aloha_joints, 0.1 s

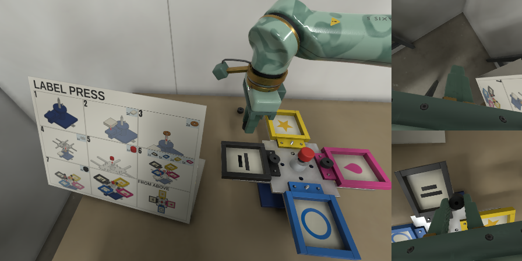R joints 112 30 -98 105 -114 103 -50, 474 -105 173, 3 0 -100, 100 2 3, 24. L joints -42 61 74 139 114 -130 -73, 302 519 188, 30 30 -90, 71 -70 1, 0. Torso joints 280. Base. Head 4 49. Camera 168 5 492, 65 4 -76, 7 -100 0
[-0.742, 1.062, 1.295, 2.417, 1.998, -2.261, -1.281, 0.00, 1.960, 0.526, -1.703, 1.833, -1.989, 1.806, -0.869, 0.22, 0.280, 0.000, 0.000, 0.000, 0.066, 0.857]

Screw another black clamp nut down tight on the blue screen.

[-0.741, 1.062, 1.289, 2.418, 1.992, -2.259, -1.282, 0.00, 2.014, 0.673, -1.722, 1.996, -1.951, 1.815, -1.345, 0.00, 0.281, 0.000, 0.000, 0.000, 0.065, 0.857]
